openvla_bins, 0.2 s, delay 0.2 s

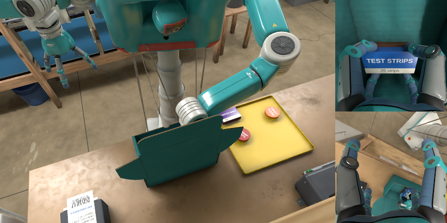R -299 -137 716, 7 59 80, 100 -5 -4, 126, tips 0 -73 123, 72 0 123, 0 72 123, -72 0 123. L 77 132 789, 6 59 81, -89 -33 31, 69, tips 0 41 123, 41 0 123, 0 -41 123, -41 0 123. Base. Camera 753, -7 -59 -80

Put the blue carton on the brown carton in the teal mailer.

128 128 128 128 128 128 255 128 128 128 128 128 128 128 128 128 128 128 128 128 128 128 128 128 128 128 128 133 129 137 128 130 128 120 129 120 128 129 128 128 128
